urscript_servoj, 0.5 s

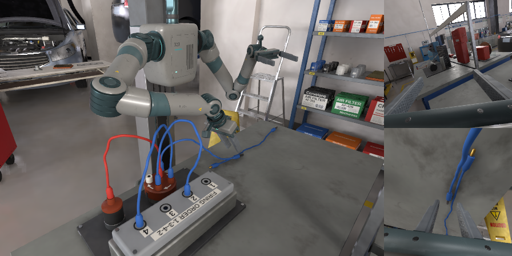R joints 71 57 -92 120 76 -47 161, 533 -160 74, 17 51 -84, -98 16 -10, 44. L joints 13 31 19 144 -118 68 -4, 553 270 379, 85 -52 -7, -52 -85 -10, 128. Torso joints 733. Base. Camera 913 -937 573, -55 71 -44, 79 62 1
servoj([1.2425, 0.9877, -1.6100, 2.0946, 1.3304, -0.8232, 2.8033]) # right
rq_move(167) # right
servoj([0.2230, 0.5455, 0.3390, 2.5158, -2.0681, 1.1817, -0.0721]) # left
rq_move(0) # left
set_torso([0.733])
set_base([0.000, 0.000, 0.0000])

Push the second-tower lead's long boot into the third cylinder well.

servoj([1.2064, 0.9400, -1.6145, 2.0046, 1.4163, -0.8046, 2.7488]) # right
rq_move(188) # right
set_base([0.000, 0.000, 0.0001])
